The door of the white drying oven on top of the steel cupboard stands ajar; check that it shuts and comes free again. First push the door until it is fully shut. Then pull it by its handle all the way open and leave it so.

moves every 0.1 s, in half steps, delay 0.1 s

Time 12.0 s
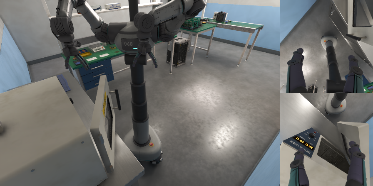C537 R427571396500600500599500485083t500450596i508549597m492549597e426507447 L503571393501600499401501515083t500550596i508451597m492451597e552518418

hold
R499492507 L497500500497502503500t500496500i500504500m500504500
R497480520 L493502499493506507500t500493500i500507500m500507500
R495466537 L489504497487510510500t500490500i500510500m500510500
R491450552 L484508496483514514500t500489500i500510500m500510500
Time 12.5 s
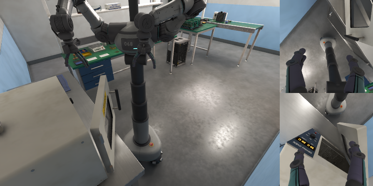C537 R426567400500600500599500486083t500450596i508549597m492549597e425504452 L502572393496600494402497519074t500543596i508458597m492458597e553519419

R489446559e484482568 L482508496480518517500t500491500i500511500m500511500
R493450555501500499500e424516563 L482508496480518517500t500493500i500511500m500511500
R493454547e387550546 L482508496480516517500t500495500i500511500m500511500
R488464535499500501500e413552529 L479508496478516517500t500495500i500504500m500504500
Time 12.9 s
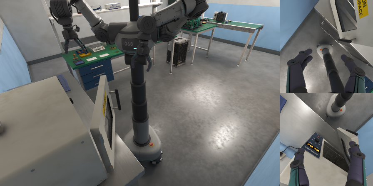C537 R425556412501600501599499486083t500450596i508549597m492549597e411507466 L498574392481596481406488533052t500534596i508471597m492471597e556520419

R492474526e451536516 L479510496476518519500t500494500i500504500m500504500
R500486514e477518506 L483510497476520521500t500493500i500503500m500503500
L483510497476520521500t500492499i500510498m500510498
R500500500 L480510497475518520500t500503500i500501500m500501500
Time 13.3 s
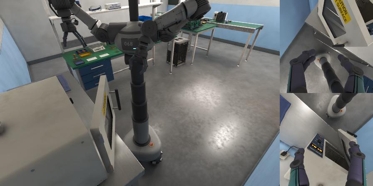C537 R424553416500600500599500486083t500450596i508549597m492549597e404512468 L493576391463587468415482549039t500526596i508476597m492476597e559521419

L479510499475518520500t500502500i500499500m500499500
L482508502476520519500t500498500i500499501m500499501
L483508503476520519500t500497500i500499500m500499500
L483510506475518520500
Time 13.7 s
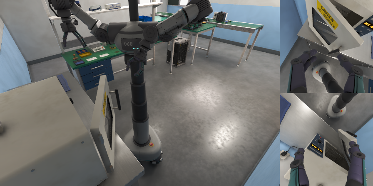C537 R423553416500600500599500486083t500450596i508549597m492549597e404512468 L488578391446574460426481565038t500526596i508476597m492476597e562525418

L483508506475518520500
L483506506475518520500
L483506509475518520500
L485506510473518521500
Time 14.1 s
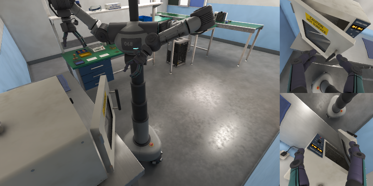C537 R423553416500600500599500486083t500450596i508549597m492549597e404512468 L484579393429556457439483578038t500525596i508476597m492476597e566536414

L486506511472518520500
L486506514473518519500
L486506517473518519500
L489506520475518517500
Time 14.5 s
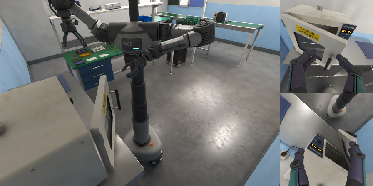C537 R423553416500600500599500486083t500450596i508549597m492549597e404512468 L480580396416536458453492588038t500525596i508476597m492476597e570550413

L490504518478514517500
L493502516483510514500
L496502510489508509500
L497500506493504504500
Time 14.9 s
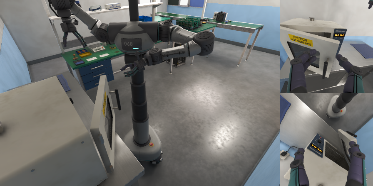C537 R424553416500600500599500486083t500450596i508549597m492549597e404512468 L479581399410522462461499592038t500525596i508476597m492476597e571559414

hold
hold
hold
R500504500 L500504500
R500514500e500514500 L500514500e501518501
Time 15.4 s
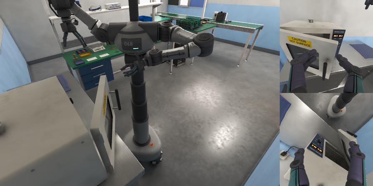C537 R423553416500600500599500486083t500450596i508549597m492549597e404512468 L479581400410521462461500592038t500525596i508476597m492476597e571560414

R500526500e501528501 L500526500e501530501
R500536500e500538500 L500538500e501538501
R500546500e497542500 L501546501e501546501
R501550501e497542500 L501550501e501548501
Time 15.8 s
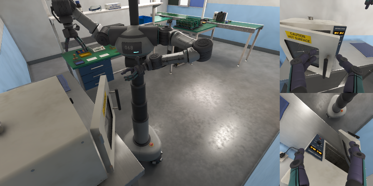C537 R423561415500600500599500486083t500450596i508549597m492549597e404520468 L479590400410521462461500592038t500525596i508476597m492476597e572569414

R501540501e500540500 L500540500e500540500
R500538500e500540500 L500540500e500540500
R500540500e500540500 L500540500e500542500
R500540500e500540500 L500540500e500540500
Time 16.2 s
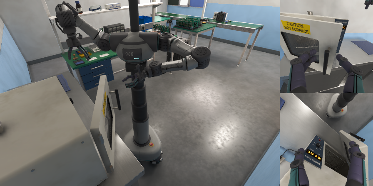C537 R424571416500600500599500486083t500450596i508549597m492549597e404529468 L479599400410521462461500592038t500525596i508476597m492476597e572578414

R500538500e500540500 L500538500e500538500
R500538500e501540501 L499538501e500538500
R500540503e501540501 L499538501e500540500
R500540503e499540501 L500540500e501540501
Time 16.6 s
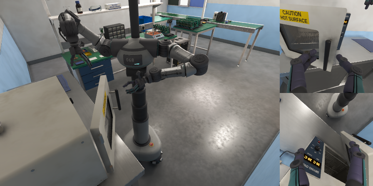C537 R423580416500600500599500486083t500450596i508549597m492549597e404538468 L478608400410521462461500592038t500525596i508476597m492476597e571587414

R500536500e500538500 L500538500e501538501
R500534500e501538499 L500536500e500536500
R500530500e503538500 L501530501e500530500
R500520500e503530500 L501518501e503520500
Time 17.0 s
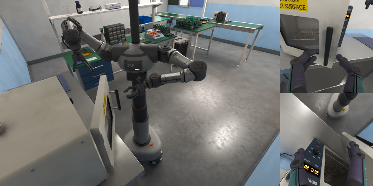C537 R423588416500600500599500486083t500450596i508549597m492549597e404546468 L479616400410521462461500592038t500525596i508476597m492476597e572595414

L500506500e500510500
hold
hold
hold
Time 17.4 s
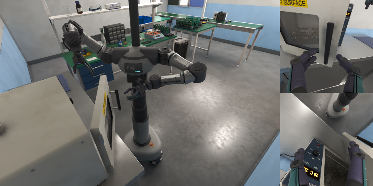C537 R423588416500600500599500486083t500450596i508549597m492549597e404548468 L479617400410521462461500592038t500525596i508476597m492476597e572596414

hold
L483500494500502500500
L463498489
L450498485
L443498481
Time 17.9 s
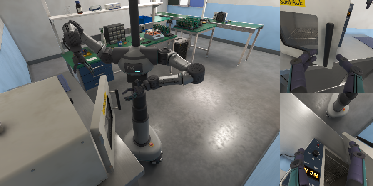C537 R423589416500600500599500486083t500450596i508549597m492549597e404548468 L473617398409521463462500593038t500525596i508476597m492476597e565596410

L442498479
L442500479
L435500486501498499500
L424500492501492499500
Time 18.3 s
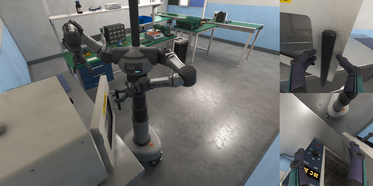C537 R424589416500600500599500486083t500450596i508549597m492549597e404548468 L460617394409521463462500593038t500525596i508476597m492476597e551595404

L416500491500488500500
L415500487500486500500
L416500479500484500500
L421500475500482500500e412510509
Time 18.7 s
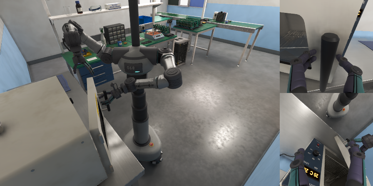C537 R423589416500600500599500486083t500450596i508549597m492549597e404548468 L442617391413521455454500589038t500525596i508476597m492476597e530595403

L429500475500482500500
L440500475500482500500
L456500479500486500500
L469500483500490500500
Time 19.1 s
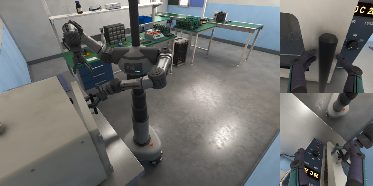C537 R423589416500600500599500486083t500450596i508549597m492549597e404548468 L427617385420521444442500582038t500525596i508476597m492476597e515597406

L479500487500492500500
L486500489500492500500
L491500494
hold
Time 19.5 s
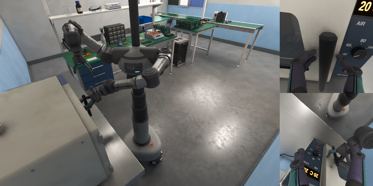C537 R423589416500600500599500486083t500450596i508549597m492549597e404548468 L422617382424521439437500578038t500525596i508476597m492476597e510597409

hold
L503500500t500498500i500502500m500502500
L506500503t500495500i500505500m500505500
hold
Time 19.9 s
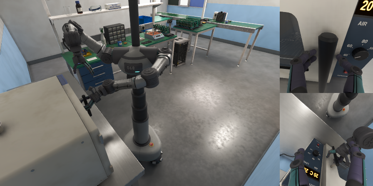C537 R423589416500600500599500486083t500450596i508549597m492549597e404548468 L423617382424521439437500578035t500523596i508477597m492477597e510597408

Lt500494500i500505500m500505500
Lt500494500i500505500m500505500
Lt500494500i500505500m500505500
L501498499t500494500i500505500m500505500
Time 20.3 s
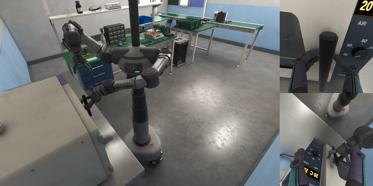C537 R423589416500600500599500486083t500450596i508549597m492549597e404548468 L423617382424521439437500578022t500516596i508483597m492483597e510597408

Lt500494500i500505500m500505500
Lt500494500i500505500m500505500
L500500500t500494500i500505500m500505500
Lt500494500i500505500m500505500
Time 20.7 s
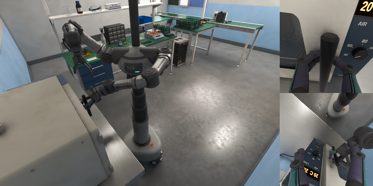C537 R423589416500600500599500486083t500450596i508549597m492549597e404548468 L423617382424521439437500578009t500509596i508488597m492489597e510597408

Lt500494500i500505500m500505500
Lt500494500i500505500m500505500
Li500505500m500505500
L501500501i500505500m500505500
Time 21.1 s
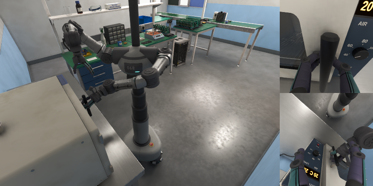C537 R423589416500600500599500486083t500450596i508549597m492549597e404548468 L423617382424521439437500578000t500503597i508494597m492494597e510597408

L510500507500502500500t500498499i500501500m500502500
L521498513500506500500t500489493i500509496m500509496
L538498518500510500500t500481486i500516491m500516491
L555500524500514500500t500473477i500521486m500521486
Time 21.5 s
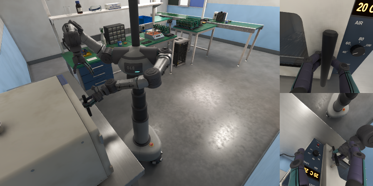C537 R423589416500600500599500486083t500450596i508549597m492549597e404548468 L426617385421521442441500581000t500503596i508499595m492498597e515596406

L582498528500514500500t500472476m500520486
L601498526499510501500t500471468i500520483m500523480
L601498523t500490489i500508494m500509493e598504492
L598500518500502500500t500500502i500502500m500502500e603502501
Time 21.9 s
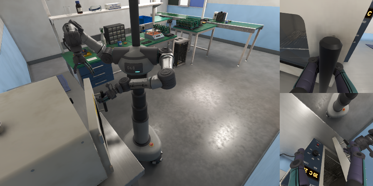C537 R424589415500600500599500486083t500450596i508549597m492549597e404548468 L446617390417521448447500585000t500480579i508513585m492513585e535596402

L602500510t500510511i500494506m500495506e605496510
L605500502t500495499i500510493m500510493e608498522
L603498492500502500500t500492496i500512491m500513490
L602498485499504499500i500512490m500513489
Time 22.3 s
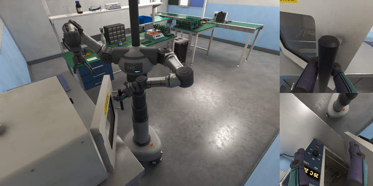C537 R423589416500600500599500486083t500450596i508549597m492549597e404548468 L469617391416521449448500585000t500480582i508513587m492513588e559596407

L600498478499504499500t500493493i500509493m500510491
L599500471500504500500t500495495i500503499m500506495
L597500464500504500500i500500503
L596498457500504500500i500500502
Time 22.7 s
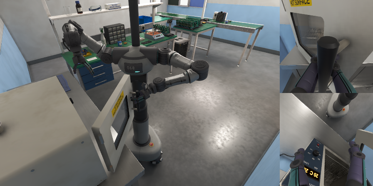C537 R423589416500600500599500486083t500450596i508549597m492549597e404548468 L491616385415521452451500587000t500480583i508516586m492515587e579594421

L592498450t500495494i500503499m500507495
L586500444t500493492i500507493m500509493
L583500439t500493492i500508492m500510491
L577498433
